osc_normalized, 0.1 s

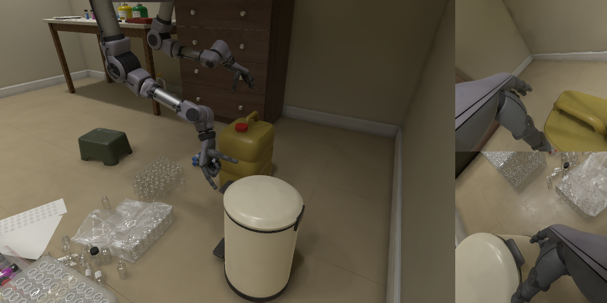R 455 -189 373, 87 -4 -49, -45 -47 -76, 71, tips 15 -12 123, 26 104 124, 5 44 75, -11 40 66, -27 37 60. L 282 343 513, 13 -5 -99, -57 -82 -4, 96, tips 15 12 123, 26 -105 124, 5 -106 125, -16 -106 122, -40 -102 103. Base. Camera 806 -847 896, -40 77 -50, 89 46 0

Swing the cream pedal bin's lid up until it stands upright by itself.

[0.025, 0.000, -0.002, 0.000, 0.009, -0.007, -0.49, 0.000, 0.000, 0.000, 0.000, 0.000, 0.000, 0.000, 0.000, 0.000, 0.000, 0.000, 0.000, 0.000, 0.000, 0.000, 0.000, 0.000, 0.000, 0.000, 0.000, 0.000, -1.00, 0.000, 0.000, 0.000, 0.000, 0.000, 0.000, 0.000, 0.000, 0.000, 0.000, 0.000, 0.000, 0.000, 0.000, 0.000, 0.000, 0.000, 0.000]
